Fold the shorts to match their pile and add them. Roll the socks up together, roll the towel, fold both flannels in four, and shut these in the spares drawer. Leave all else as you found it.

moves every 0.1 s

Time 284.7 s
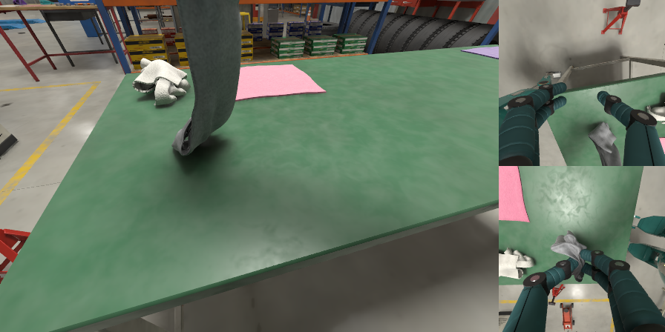C543 R491493313500600500525500403000t500487645i512504647m488504647e559442287 L411509288500600500497500600045t500532645i512470646m488469646e368436229 E497543

R500479505500515500500
R501481505500514501500
R502482504501514501500
R503482503501514501500e502487496
R503483503501514502500
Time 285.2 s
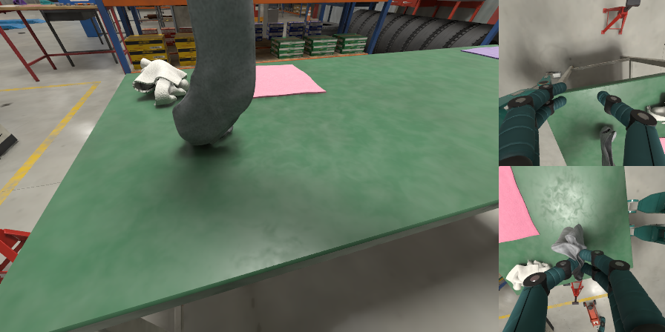C543 R492482316499600501498501400000t500488645i512504647m488504647e559436285 L411509288500600500497500600045t500532645i512470646m488469646e368436229 E497543

R502483503502514503500
R503484503502514503500
R503483502502514502500
R504484502502514502500
R504484502503514503500
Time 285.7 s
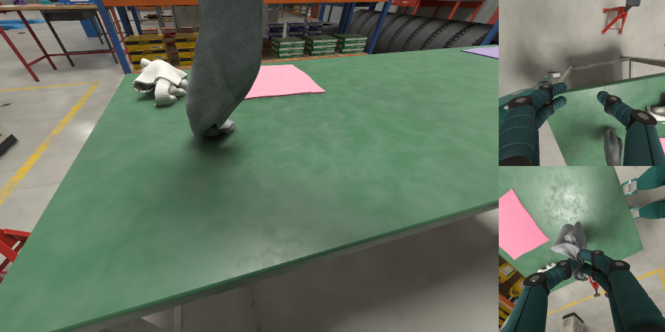C543 R493473317495600505471503404000t500488645i512504647m488504647e562431284 L411509288500600500497500600045t500532645i512470646m488469646e368436229 E497543

R504485502503513503500
R504485503502513503500
R504486503501513503500
R504486502502513502500e505489495
R505486502502513502500e505488494
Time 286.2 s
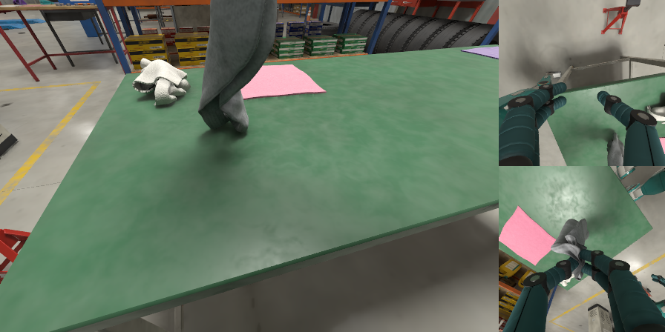C543 R495465319491599511448505415000t500488645i512504647m488504647e565426281 L411509288500600500497500600045t500532645i512470646m488469646e368436229 E497543

R505487502502513503500
R505487502502513503500
R505489502502512502500
R505488503502512502500
R505489502502512502500
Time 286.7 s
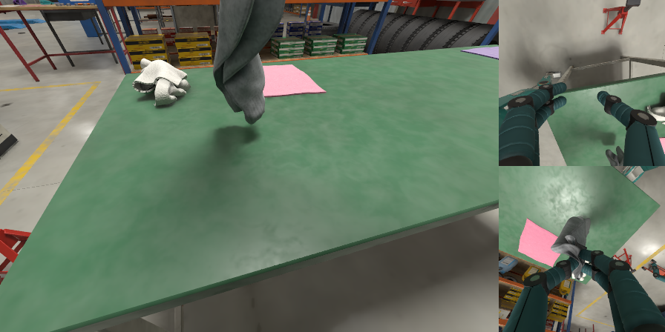C543 R498458320490598517429505430000t500488645i512504647m488504647e568423279 L411509288500600500497500600045t500532645i512470646m488469646e368436229 E497543

R505489502502512502500
R505490502502511502500
R505491502501511503500
R505491502501511503500
R505491502502511502500
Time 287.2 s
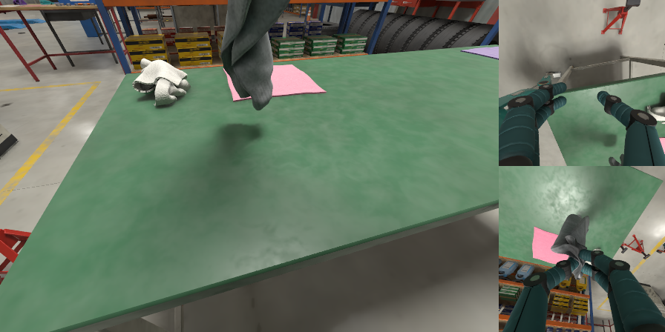C543 R501453321489597522415503447000t500488645i512504647m488504647e570420277 L411509288500600500497500600045t500532645i512470646m488469646e368436229 E497543

R505492502502510501500
R505492501502510502500
R505493501501510502500e504493495
R505493501501509502500
R504493502501508502500
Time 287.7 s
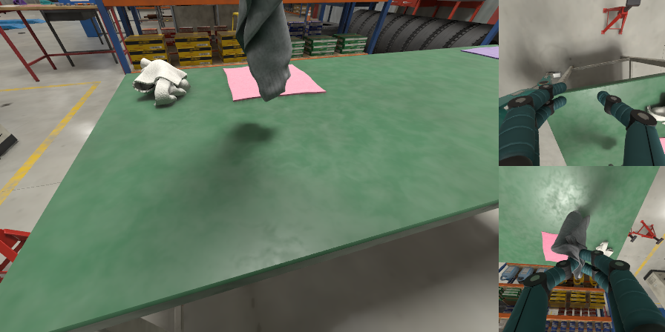C543 R504448322490596526407501464000t500488645i512504647m488504647e572416275 L411509288500600500497500600045t500532645i512470646m488469646e368436229 E497543

R504494502501508501500
R503497501501505501500
hold
hold
hold
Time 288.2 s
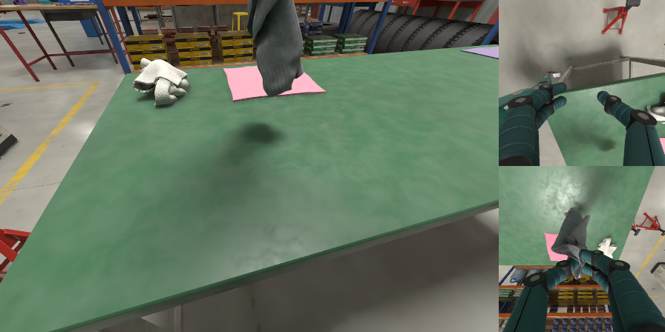C543 R505447322491595528404499471000t500488645i512504647m488504647e573416274 L411509288500600500497500600045t500532645i512470646m488469646e368436229 E497543

hold
E497486
E492459
E485425
E480397
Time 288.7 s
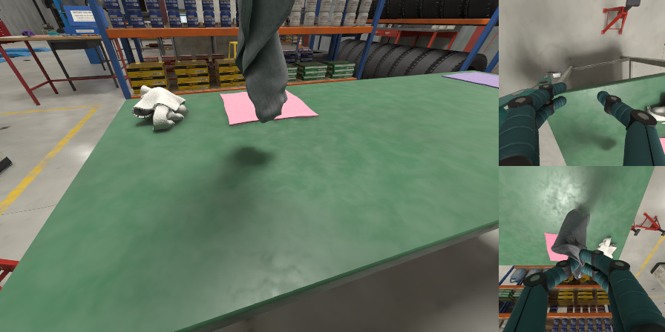C534 R502450321490596528405500468000t500488645i512504647m488504647e571420275 L409513285500600500494500600045t500532645i512470646m488469646e368439223 E495535

E477382
E477384
E481404
E487438
hold
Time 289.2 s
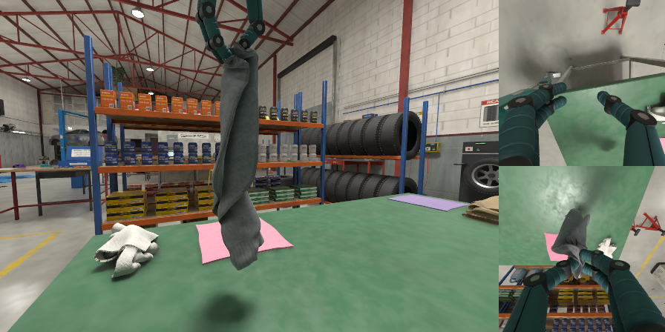C502 R491466322487596527410500457000t500488645i512504647m488504647e565435284 L402528275500600500483500599045t500532645i512470646m488469646e369455209 E489502

hold
hold
hold
hold
hold
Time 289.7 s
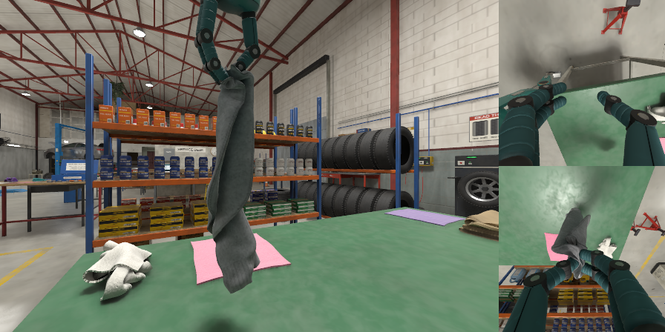C500 R490467322487596526410500456000t500488645i512504647m488504647e564436285 L402529274500600500482500598045t500532645i512470646m488469646e369456208 E488500

hold
hold
hold
hold
hold
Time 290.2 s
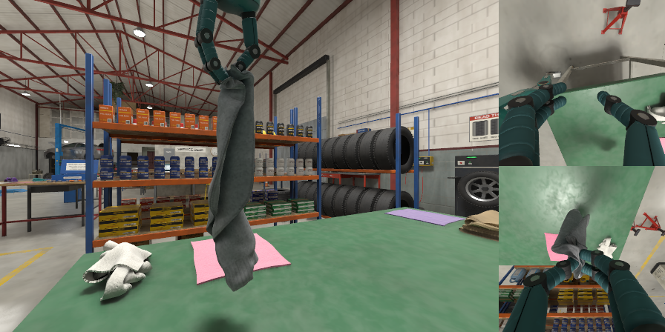C500 R490467322487596526410500456000t500488645i512504647m488504647e564436285 L402529274500600500482500598045t500532645i512470646m488469646e369456208 E488500

hold
hold
hold
hold
hold
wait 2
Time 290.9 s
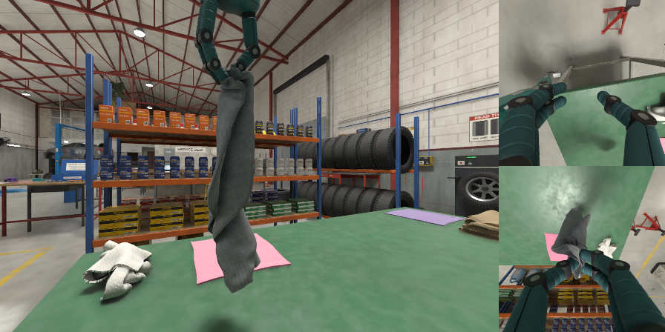C500 R490467322487596526410500456000t500488645i512504647m488504647e564436285 L402529274500600500482500598045t500532645i512470646m488469646e369456208 E488500

hold
hold
hold
hold
hold
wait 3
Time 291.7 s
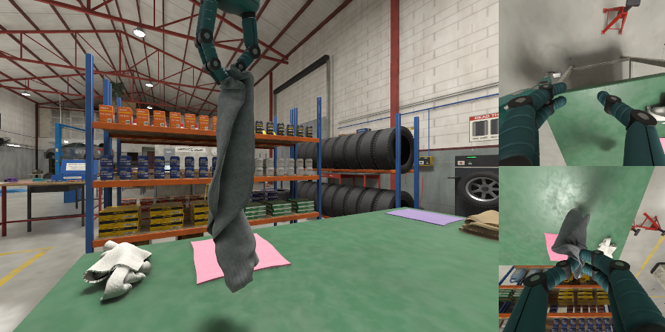C500 R490467322487596526410500456000t500488645i512504647m488504647e564436285 L402529274500600500482500598045t500532645i512470646m488469646e369456208 E488500

hold
hold
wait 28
R511500505501497499500
R522500511501493498500
R527500513501491497500
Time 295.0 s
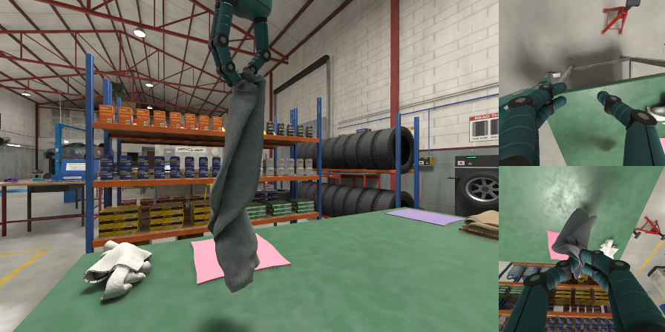C500 R496467325487595527413502450000t500488645i512504647m488504647e568437285 L402529274500600500482500598045t500532645i512470646m488469646e369456208 E488500

R527501513501491497500
R526501512501491497500
R526501512501490497500e519503498
R525501512501490497500e518503497 Le501497501
R524501511502489497500e516504498
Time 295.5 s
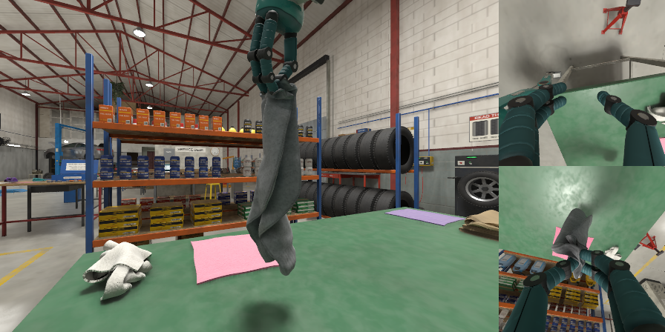C500 R511467332487596526425508435000t500488645i512504647m488504647e578440285 L402529274500600500482500598045t500532645i512470646m488469646e369455208 E488500

R523501510502489497500
R522503509501489497500
R519503508501488497500
R518503507502488497500
R516503506502487496500
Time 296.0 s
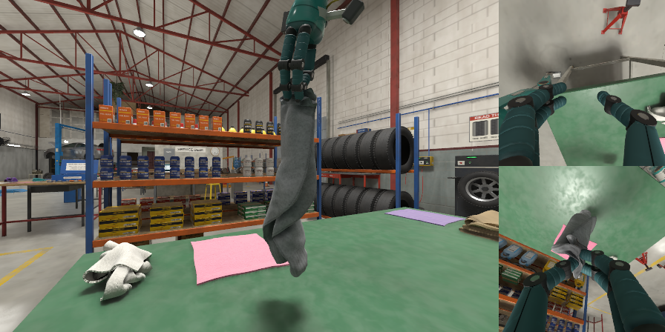C500 R522469336487595527442514420000t500488645i512504647m488503646e586443284 L402529274500600500482500598045t500532645i512470646m488469646e370455208 E488500

R513503504502487496500
R511505503502487496500
R509505502501487496500
R505505501501488497500
R503507499501489497500
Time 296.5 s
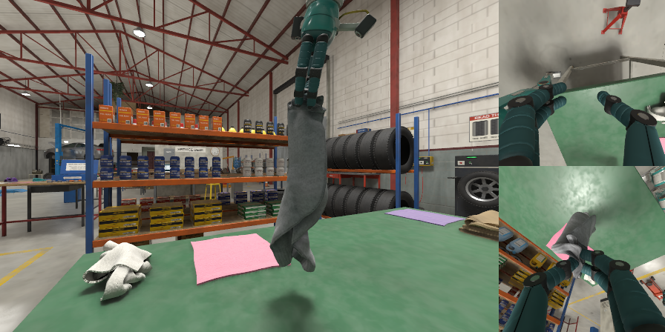C500 R527472337487596526464520409000t500488645i512504647m488503646e590446284 L402529274500600500482500598045t500532645i512470646m488469646e370455208 E488500

R500514495500491497500e505502499
R496520493499493497500
R493524491498495497500
R491526490498496498500
R491525491498498499500
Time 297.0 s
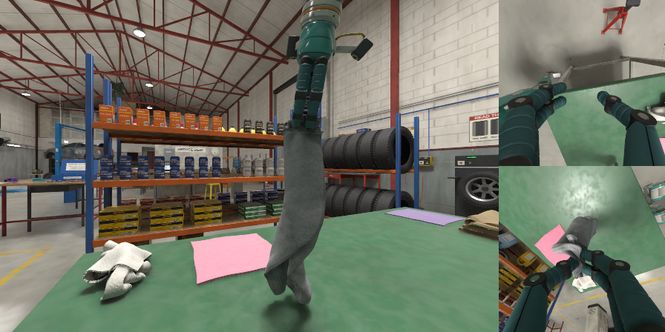C500 R524484333489597523476519405000t500488645i512504647m488503646e592449285 L402529274500600500482500598045t500532645i512470646m488469646e370455208 E488500

R490522492498501499500
R489520493497504499500
R488519492497505500500
R488520492498504500500
R488519492498504500500
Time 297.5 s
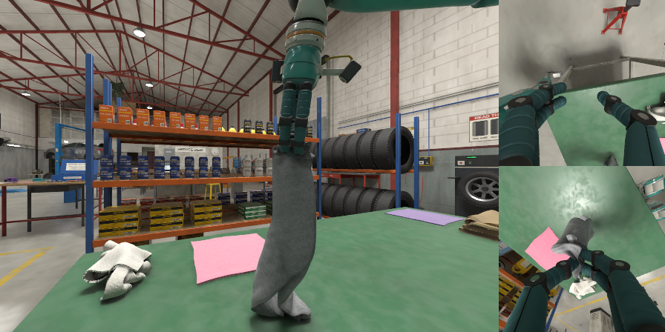C500 R517495328491598519469515406000t500488645i512504647m488503646e589453288 L402529274500600500482500598045t500532645i512470646m488469646e370455208 E488500

R487517492497504500500e491502504
R486517491497504500500
R485517491498504500500
R486517492498504499500
R486515492498504499500
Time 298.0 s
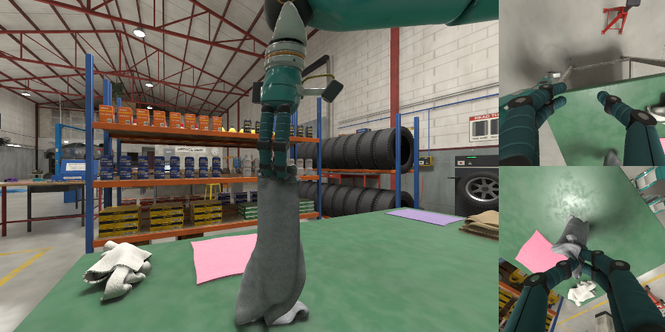C500 R510505324494599515462511408000t500488645i512504647m488503646e583455290 L402529274500600500482500598045t500532645i512470646m488469646e370455208 E488500

R485514491498504500500
R485513491498504500500
R484513492498504500500
R484512492498503500500
R485511492498503500500
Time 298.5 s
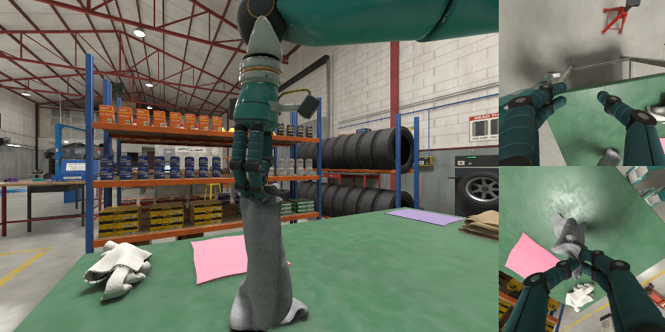C500 R501512319495599511455508411000t500488645i512504647m488503646e576458293 L402529274500600500482500598045t500532645i512470646m488469646e370455208 E488500

R485511492499503500500
R486510493499503500500
R486509493498503500500e487500502
R487507494498503500500
R492504496
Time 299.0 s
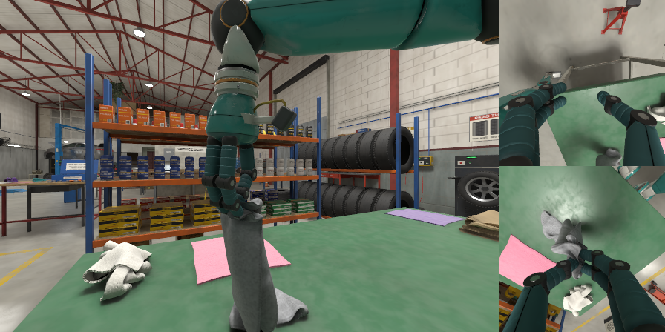C500 R493517315495600509450505413000t500488645i512504647m488503646e569459295 L402529274500600500482500598045t500532645i512470646m488469646e370455208 E488500

hold
hold
hold
hold
hold
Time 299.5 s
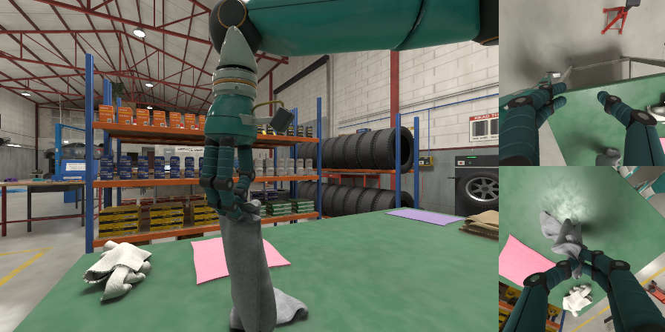C500 R493517315495600509450505413000t500488645i512504647m488503646e568459295 L402529274500600500482500598045t500532645i512470646m488469646e370455208 E488500

E497505
E484526
E466554
E452577
E450580
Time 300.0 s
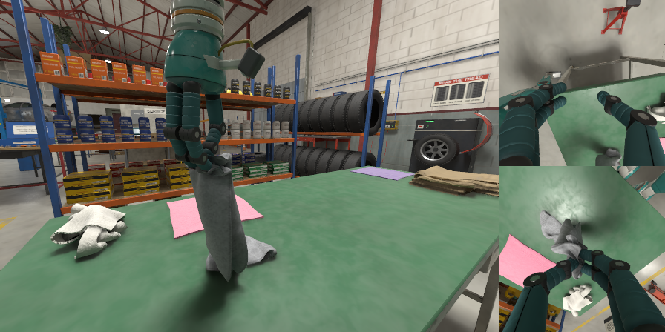C513 R480511312494600508463505407000t500488645i512504647m488503646e557453303 L396523258500600500468500595045t500532645i512470646m488469646e373449188 E480513

E462561
hold
hold
hold
hold
hold
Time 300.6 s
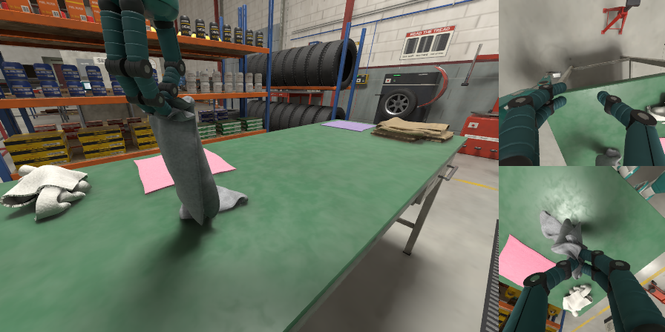C523 R471506309493600507473505404000t500488645i512504647m488503646e549448308 L393519247500600500459500591045t500532645i512470646m488469646e377444176 E474523

hold
R499501499
R497504497500502500500
R494508495499503499500
R492511494499503499500
R491512494499504499500
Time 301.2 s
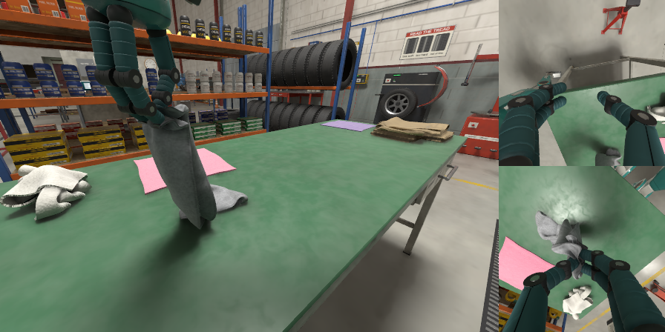C523 R469509307495600507470505405000t500488645i512504647m488503646e546450308 L393519247500600500459500591045t500532645i512470646m488469646e377444176 E474523

R491512494499504500500
R491512493499504500500
R490513492499505499500
R489514492499505499500
R489514492499504499500
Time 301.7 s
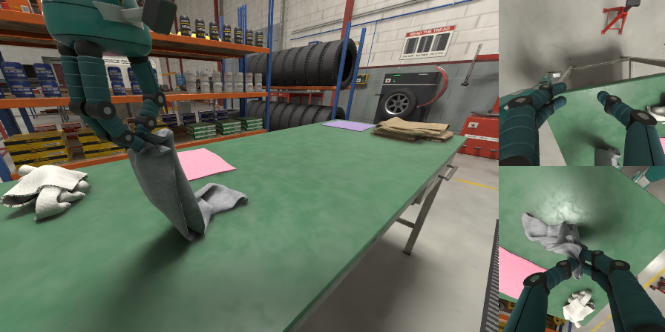C523 R463516304496600505461503408000t500488645i512504647m488503646e539454307 L393519247500600500459500591045t500532645i512470646m488469646e377444176 E474523

R489514491499505499500
R489514491499505499500
R488514491498505500500
R488515491498505500500
R488515491499505499500
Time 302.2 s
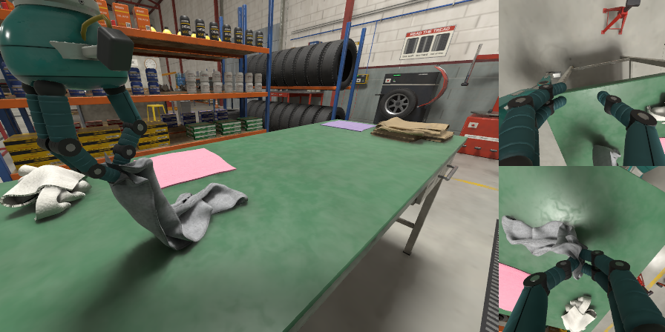C523 R457525299498600502453501412000t500488645i512504647m488504646e531459305 L393519247500600500459500591045t500532645i512470646m488469646e377444176 E474523

R487515490499506499500e484505494
R487515490499506499500
R487514490499506500500
R487514490499506500500
R487514490500506500500
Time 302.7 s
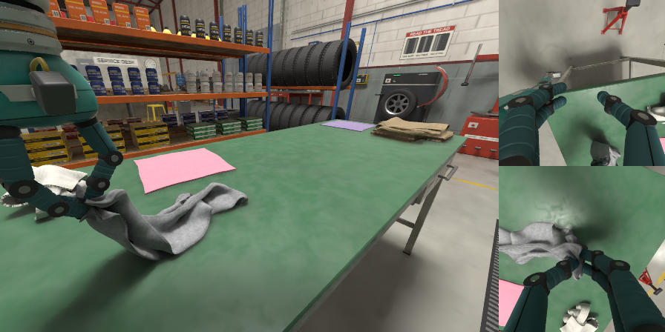C523 R450533293500600500444500417000t500488645i512504647m488504646e522463302 L393518247500600500459500591045t500532645i512470646m488469646e377444176 E474523

R487514490500506500500
R487514490500505500500
R487514490500505500500
R487513490500506501500
R488512490500506501500
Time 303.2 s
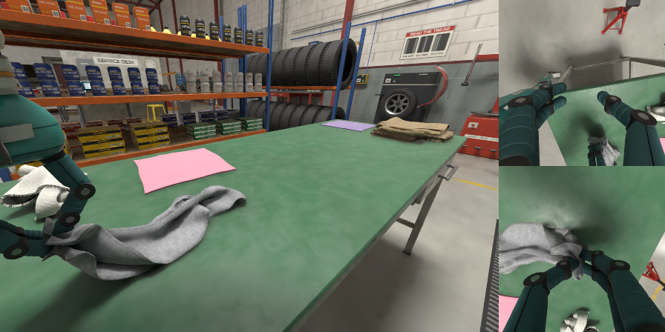C523 R442540288500600500435500424000t500488645i512504647m488504646e514468298 L393518247500600500459500591045t500532645i512470646m488469646e377444176 E474523

R488512490500505500500
R488512490500505500500
R489511491501505500500
R489510492501505500500
R489510492500505501500
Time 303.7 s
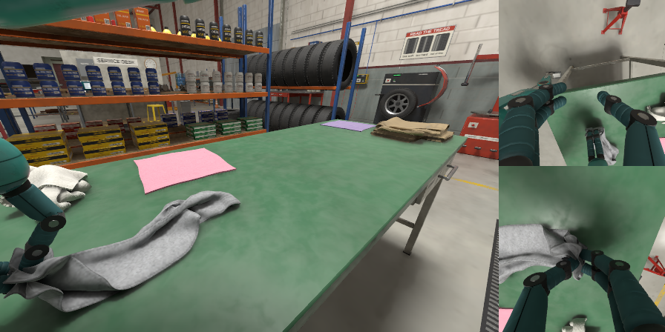C523 R436547283500600500428500431000t500488645i512504647m488504647e507473292 L393518247500600500459500591045t500532645i512470646m488469646e377444176 E474523

R490510492500505501500e490504491
R491509493500504500500
R491507493500503500500
R495504495500502500500
R499501499
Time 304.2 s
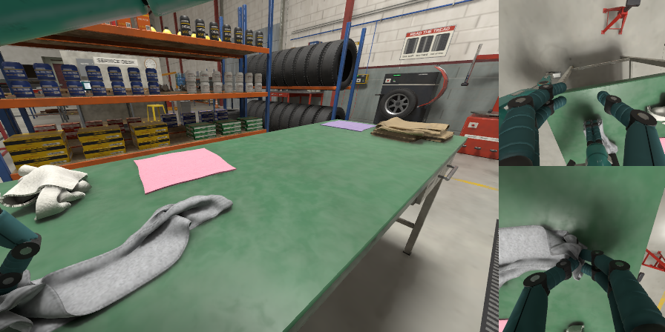C523 R431551279500600500424500435000t500488645i512504647m488504647e503475288 L393519247500600500459500591045t500532645i512470646m488469646e377444176 E474523

hold
hold
hold
E505505
E523523
E545545
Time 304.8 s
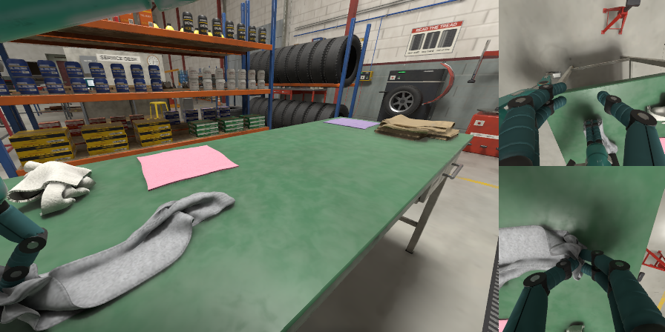C524 R433550281500600500422500438000t500488645i512504647m488504647e505475288 L393518250500600500461500592045t500532645i512470646m488469646e376444179 E476524

E557557
E548548
hold
hold
hold
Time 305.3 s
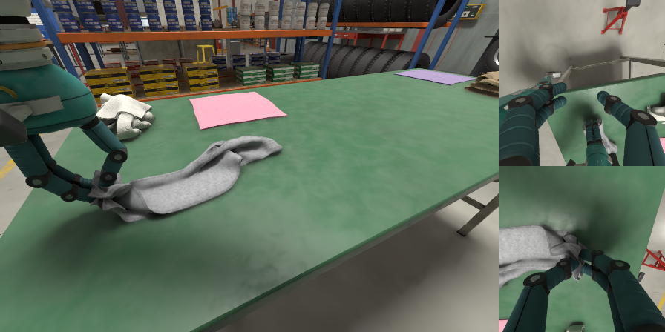C537 R447544295500600500410500456000t500488645i512504647m488504647e519469286 L402512273500600500482500598045t500532645i512470646m488469646e369438208 E488537

hold
hold
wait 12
R501500501498500503500
R502499501497500507500
R503499502496501508500
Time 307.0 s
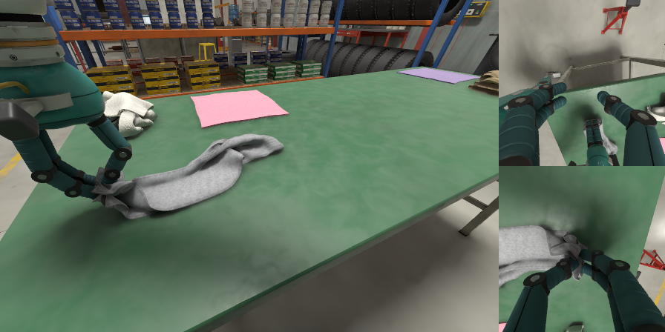C537 R448544295495600498410495456000t500488645i512504647m488504647e522469288 L402512274500600500483500598045t500532645i512470646m488469646e369438208 E489537

R504499502496501509500
R504500502495500510500
R504500502495500510500
R505500502495500510500
R505499502494500511500
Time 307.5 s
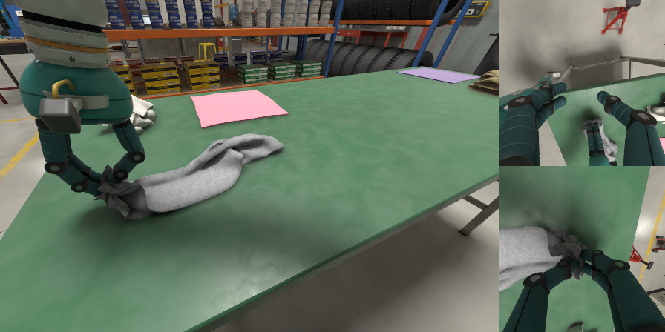C537 R450544296477597490413475458000t500488645i512504647m488504647e535473293 L402512274500600500483500598045t500532645i512470646m488469646e369438208 E489537

R505500503494500511500
R505500503494500511500e525511505
R505500502494500512500e525512504
R506501503494500512500
R506501503494500512500
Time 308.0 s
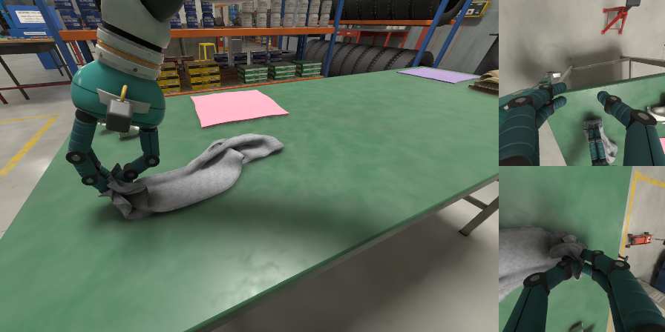C537 R452543297456588479421452462000t500489644i512504647m488504647e549480295 L402512274500600500483500598045t500532645i512470646m488469646e369438208 E489537

R506501503494500512500
R506501503493500512500
R507502503493500512500
R507502504494500512500
R507502504494500512500
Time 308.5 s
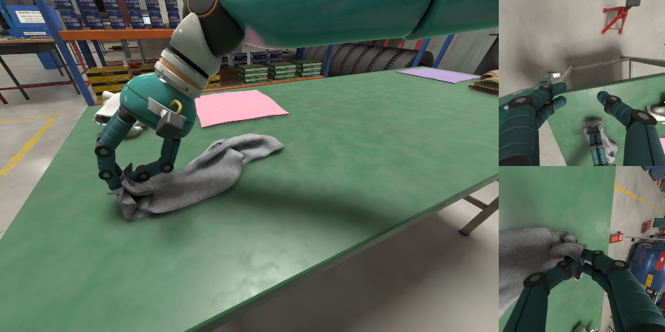C537 R455544299438572470435431469000t500489644i512505648m488504647e561492293 L402512274500600500483500598045t500532645i512470646m488469646e369438208 E489537

R507502504494501512500
R507502503495501512500
R507502503495500511500
R507503503495500510500
R506503503495500509500
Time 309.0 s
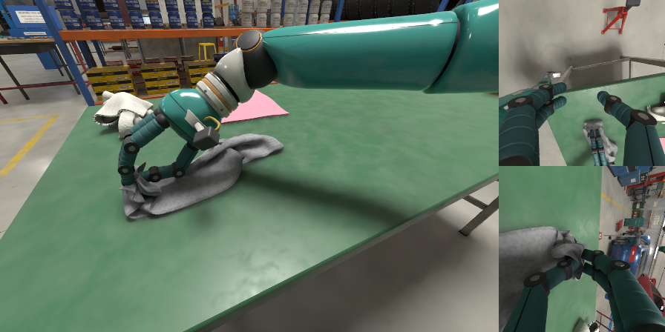C537 R459545301424554464451416476000t500489644i512505648m488504647e569504288 L402512274500600500483500598045t500532645i512470646m488469646e369438208 E489537

R505503503495500509500
R505502502496500509500m500482490e503513492
R505502502496500507500
R503501502498500504500
hold
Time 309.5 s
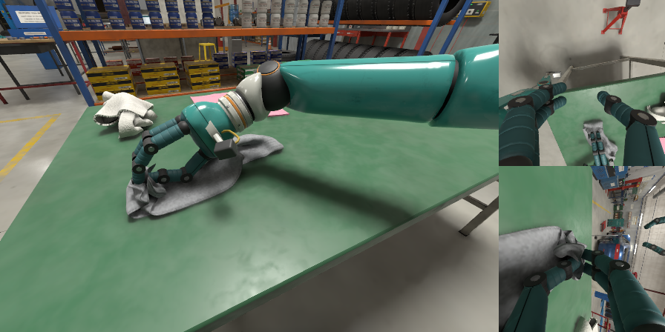C537 R462546302418541461463409482000t500489644i512505648m488505647e570511283 L402512274500600500483500598045t500532645i512470646m488469646e369438208 E489537

hold
hold
R503498501t500519491i500481490m500484491
R505496503t500507496i500494495m500496496
R507496504t500488500i500515498m500516499
R508497504t500478502i500523499m500523500
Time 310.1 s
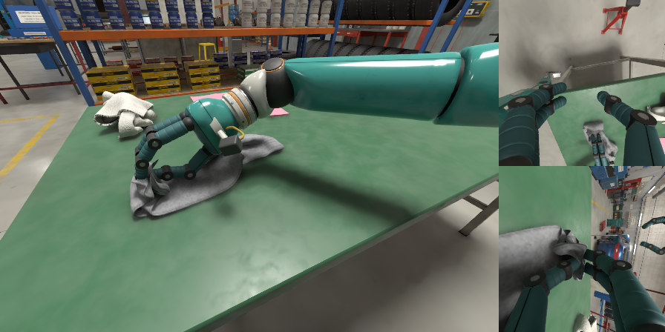C537 R464544303418541461463409482002t500489643i512508647m488508646e572510284 L402512274500600500483500598045t500532645i512470646m488469646e369438208 E489537

R508498504t500476502i500522499m500522500
R509498504500500499500t500484501i500519500m500518500
R511498505501500497500t500494500i500509500m500509500
R511497506502500495500
R511496506503500495500t500501500
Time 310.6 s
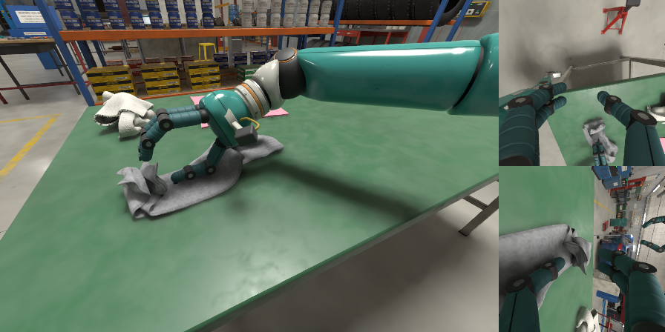C537 R469543306419545462459411481049t500466645i512532647m488531647e575507285 L402512274500600500483500598045t500532645i512470646m488469646e369438208 E489537

R511496505503500495500
R510497505503500494500
R507496504503500494500
R504494502504500491500e502480510
R502493501505500488500e499474512
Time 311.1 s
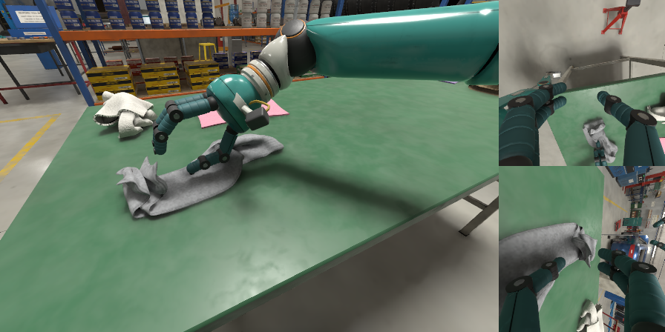C537 R474541308426557465448418476048t500467645i512532647m488532647e579499288 L402512274500600500483500598045t500532645i512470646m488469646e369438208 E489537

R501492501506500488500e497473511
R501491501507499488500
R501490500507499487500
R500489500506500487500
R500489500506500487500
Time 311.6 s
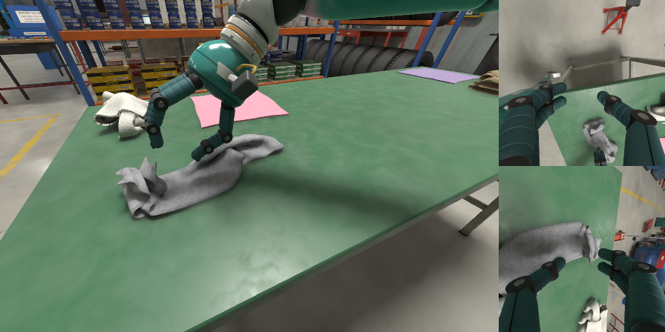C537 R474536308442577473431436467048t500467645i512532647m488532647e575485294 L402512274500600500483500598045t500532645i512470646m488469646e369438208 E489537

R500489500506500487500
R500489500506500487500
R499489499506500488500
R499488499505500489500
R499488498505500490500
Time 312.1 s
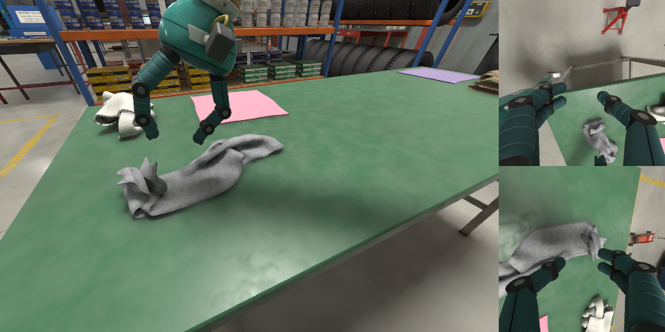C537 R475530308462591482418457461048t500467645i512532647m488532647e568472297 L402512274500600500483500598045t500532645i512470646m488469646e369438208 E489537

R500488498505500491500
R500489498504499491500
R500489497504499491500
R501488497504500492500
R501489497504500492500
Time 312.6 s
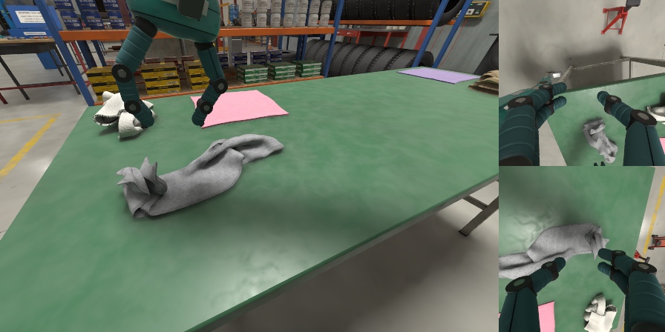C537 R475524307477597489413475458048t500467645i512532647m488532647e561463297 L402512274500600500483500598045t500532645i512470646m488469646e369438208 E489537

R501489496504500492500e486482499
R501489496504500492500e487482499
R501489496504500492500
R501490496503500493500
R501489497503500494500
